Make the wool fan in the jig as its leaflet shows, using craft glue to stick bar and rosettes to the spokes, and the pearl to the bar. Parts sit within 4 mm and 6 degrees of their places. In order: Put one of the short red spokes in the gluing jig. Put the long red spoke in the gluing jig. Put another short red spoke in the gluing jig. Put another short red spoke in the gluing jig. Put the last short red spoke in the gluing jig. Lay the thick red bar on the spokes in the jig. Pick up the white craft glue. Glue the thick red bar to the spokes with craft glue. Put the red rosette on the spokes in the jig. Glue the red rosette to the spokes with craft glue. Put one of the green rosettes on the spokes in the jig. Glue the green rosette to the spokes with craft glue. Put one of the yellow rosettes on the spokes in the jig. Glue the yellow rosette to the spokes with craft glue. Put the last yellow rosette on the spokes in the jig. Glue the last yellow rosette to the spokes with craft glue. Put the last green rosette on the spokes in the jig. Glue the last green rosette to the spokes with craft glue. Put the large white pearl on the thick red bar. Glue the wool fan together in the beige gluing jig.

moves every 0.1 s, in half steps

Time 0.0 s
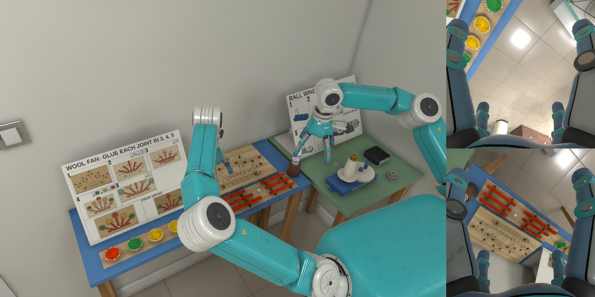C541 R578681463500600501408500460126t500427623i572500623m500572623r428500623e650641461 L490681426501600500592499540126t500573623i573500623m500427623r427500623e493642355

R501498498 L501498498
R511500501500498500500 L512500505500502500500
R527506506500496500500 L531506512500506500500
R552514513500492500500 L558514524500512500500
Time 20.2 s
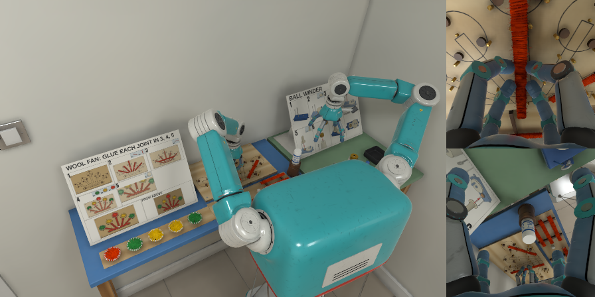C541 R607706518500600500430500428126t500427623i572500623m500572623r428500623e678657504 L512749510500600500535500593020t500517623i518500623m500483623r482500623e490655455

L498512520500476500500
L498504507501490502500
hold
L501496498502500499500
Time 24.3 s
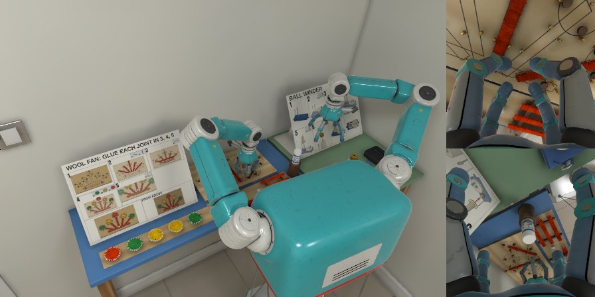C541 R607706518500600500430500428126t500427623i572500623m500572623r428500623e677657505 L528748503496600505475495597031t500523623i523500623m500478624r477500623e484662455

L578496453499424496500
L578498453499426496500e557470508
L576498454499426496500e561472507
L575498456499426496500e560474505
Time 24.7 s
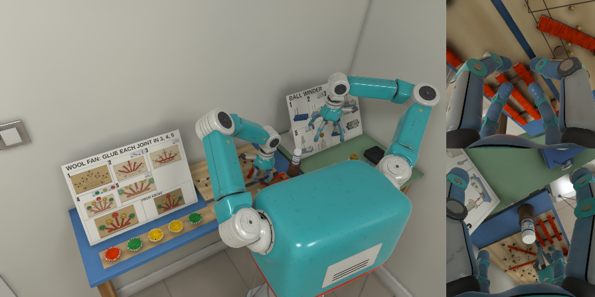C541 R607706518500600500430500428126t500427623i572500623m500572623r428500623e677657505 L545748493497600502428497569032t500523623i523500623m500478624r477500623e496656457

L573500457498430494500e559478503
L567502459498434494500e562476498
L555504467497446497500e560480497
L539506478499460498500e545486497
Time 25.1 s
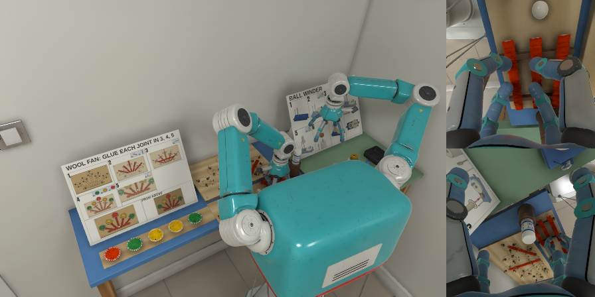C541 R607706518500600500430500428126t500427623i572500623m500572623r428500623e677657505 L558749486500600500405500532032t500523623i523500623m500478624r477500623e509651456

L521504487499476498500
L506500494
L501498498
hold
hold
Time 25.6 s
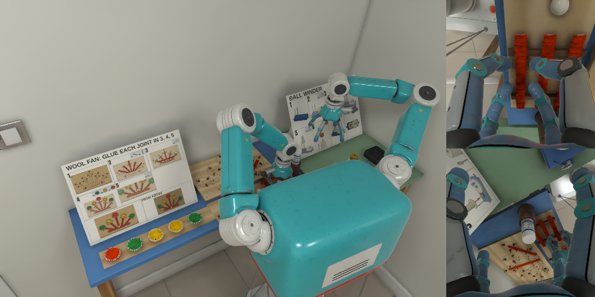C541 R607706518500600500430500428126t500427623i572500623m500572623r428500623e677657505 L560749485501600500403501525032t500523623i523500623m500478624r477500623e512650456

Le493508504
Le481516508
Le476522509
L510504505e493526512
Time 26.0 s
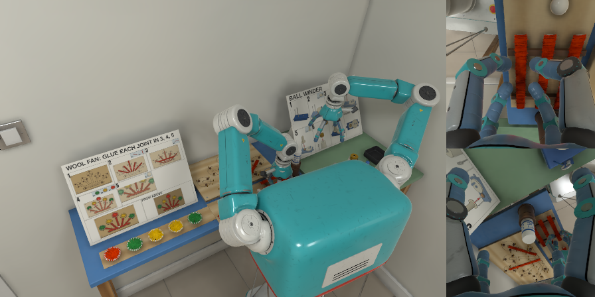C541 R607706518500600500430500428126t500427623i572500623m500572623r428500623e678657505 L560749485501600500403501525032t500523623i523500623m500478624r477500623e509653458

L525514513502500501500e512534517
L527522513e512536517
L514524506e507532515
L504516501e500520508
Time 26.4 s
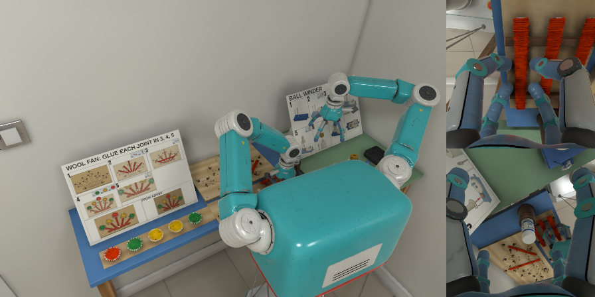C541 R607705518500600500430500428126t500427623i572500623m500572623r428500623e678657504 L564754487500600500403500525032t500523623i523500623m500478624r477500623e510660461

L502504499
hold
hold
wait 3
L500498500
